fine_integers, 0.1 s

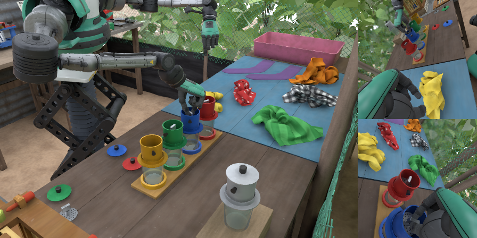R 451 -265 162, -2 -1 -100, 89 45 -2, 0, tips 15 37 124, 17 55 125, 6 45 62, -10 42 56, -22 41 51. L 507 196 221, 0 0 -100, 0 100 0, 5, tips 15 -32 124, 15 -61 125, 6 -44 74, -10 -40 66, -21 -39 60. Base. Camera 470 -1146 649, -6 86 -51, 100 6 -1
45077,-26505,16207,-16337,-26671,280,0,1461,3709,12400,1700,5488,12535,628,4508,6233,-990,4215,5605,-2198,4128,5111,50664,19628,22087,-4,-31408,32,491,1485,-3242,12447,1542,-6117,12539,612,-4350,7382,-1006,-3982,6614,-2147,-3927,5956,0,0,0

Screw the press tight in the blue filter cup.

45100,-26500,15974,-21953,-22347,222,0,1716,4789,12072,1829,4473,12176,627,4507,6217,-1070,4285,5528,-2164,4131,5102,50727,19620,22069,-4,-31408,26,513,1501,-3251,12449,1508,-6185,12529,606,-4355,7396,-1010,-3974,6614,-2111,-3908,5974,2,-7,1
